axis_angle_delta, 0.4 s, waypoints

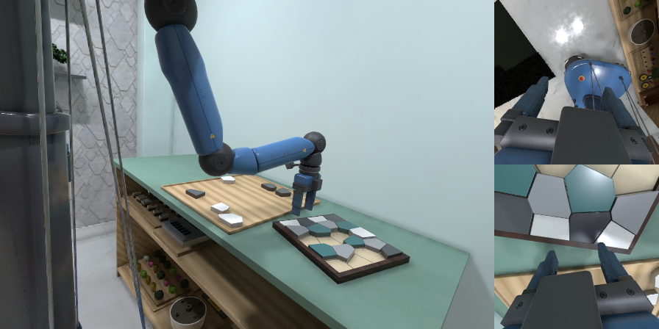R 223 -637 814, -1 1 -100, -69 73 1, 71. L 321 225 817, 0 0 -100, 0 -100 0, 94. Base. Camera -563 -367 1133, 97 -8 -23, -6 -99 11

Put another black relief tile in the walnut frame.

right position: 15.2 0.7 0.0; rotation: 0.00 -0.03 -1.00 18.6
left position: 0.0 0.0 0.0
base: 0.0 0.0 0.0
